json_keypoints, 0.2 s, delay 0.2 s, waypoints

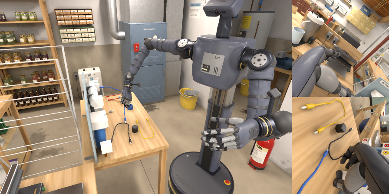R 400 -507 113, 43 -30 -85, 28 94 -19, 8, tips 18 30 106, 18 64 108, 6 44 74, -10 40 66, -21 39 59. L 578 264 425, 29 -93 -24, -96 -28 -9, 96, tips 15 12 123, 21 -106 124, 4 -106 125, -13 -107 122, -28 -104 102. Base. Camera 1037 471 766, -59 -67 -45, -75 67 -1
{"right": {"points": [348.1, -471.3, 215.7, 396.0, -520.0, 116.0, 403.8, -493.4, 110.7], "thumb": [17.7, 30.5, 106.2], "index": [17.7, 63.9, 107.7], "middle": [6.2, 43.5, 74.2], "ring": [-10.0, 39.9, 65.9], "little": [-21.1, 39.3, 59.5]}, "left": {"points": [542.3, 375.3, 453.1, 522.1, 248.0, 419.4, 633.0, 280.4, 430.0], "thumb": [15.0, 12.0, 123.1], "index": [21.1, -105.6, 124.2], "middle": [4.0, -106.2, 125.3], "ring": [-12.6, -106.9, 121.5], "little": [-28.1, -104.4, 102.2]}, "base": [0.0, 0.0, 0.000]}

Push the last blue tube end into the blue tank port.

{"right": {"points": [362.2, -464.9, 206.3, 392.5, -519.5, 102.7, 410.2, -496.6, 99.9], "thumb": [17.8, 30.4, 106.2], "index": [17.7, 63.5, 107.6], "middle": [6.1, 43.7, 74.5], "ring": [-10.0, 40.8, 65.8], "little": [-21.7, 39.3, 59.6]}, "left": {"points": [542.8, 375.2, 452.8, 522.6, 247.9, 419.0, 633.5, 280.3, 429.7]}}
